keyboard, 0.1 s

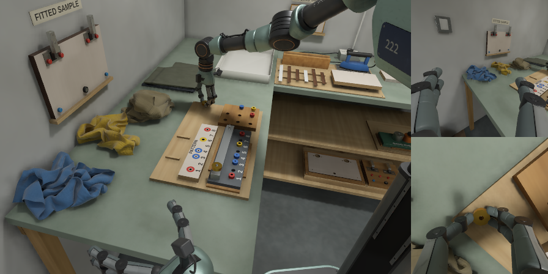R 15 600 1059, 1 100 0, 62 0 -78, 22, tips 0 -19 145, 12 20 146, -12 22 147. L -99 406 277, -71 7 70, 70 5 71, 126, tips 0 75 145, 12 -74 147, -12 -74 147. Base. Camera 635, 2 60 80, 100 -3 0

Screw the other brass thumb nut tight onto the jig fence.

R> d3 r15 s6 q3 x15 middle 0 -1 -1
